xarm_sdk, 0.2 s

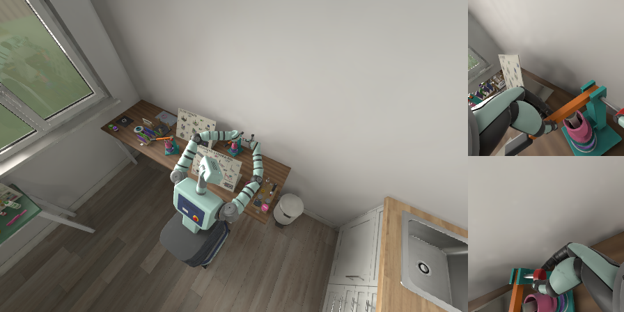R 771 51 187, -1 97 -26, 75 -16 -65, 11, tips 13 23 105, 13 54 105, 6 38 53. L 693 130 194, 23 -11 -97, -19 -98 7, 7, tips 12 -29 105, 17 -48 106, 3 -50 105. Base. Camera -136 -434 1370, 49 31 -82, 56 -83 2
right.set_servo_cartesian([770.8, 51.4, 186.7, -111.6, -46.0, 16.5])
right.set_gripper_position(111)
right.move_thumb(13.2, 22.8, 104.7)
right.move_index(13.1, 54.1, 105.4)
right.move_middle(5.6, 37.9, 52.9)
left.set_servo_cartesian([692.7, 130.4, 194.5, 176.1, -14.3, -9.9])
left.set_gripper_position(78)
left.move_thumb(12.2, -29.1, 104.9)
left.move_index(17.4, -48.3, 105.5)
left.move_middle(2.8, -50.0, 105.0)
base.move(0.0, 0.0, 0.0)

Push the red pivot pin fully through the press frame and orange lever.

right.set_servo_cartesian([772.5, 57.6, 185.9, -111.6, -46.0, 16.5])
right.set_gripper_position(0)
right.move_thumb(13.8, 33.7, 101.8)
right.move_index(14.7, 42.8, 102.1)
right.move_middle(5.5, 37.4, 53.6)
left.set_servo_cartesian([692.5, 130.4, 194.7, 176.1, -14.3, -9.9])
left.set_gripper_position(0)
left.move_thumb(14.8, -43.0, 100.4)
left.move_index(17.6, -38.1, 101.7)
left.move_middle(3.5, -46.6, 103.7)
